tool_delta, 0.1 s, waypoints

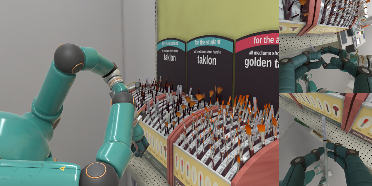R -19 360 1033, 14 82 56, 83 21 -51, 3, tips 0 -10 145, 12 9 146, -12 10 146. L -23 254 1091, 44 69 -58, -2 -64 -77, 19, tips 0 19 129, 12 -17 130, -12 -17 130. Camera 520, 0 15 99, 100 2 0

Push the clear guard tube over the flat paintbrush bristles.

R504499510500495491497t500515492i500487494m500486494 L501494491500501500500t500500500i500500500m500500500
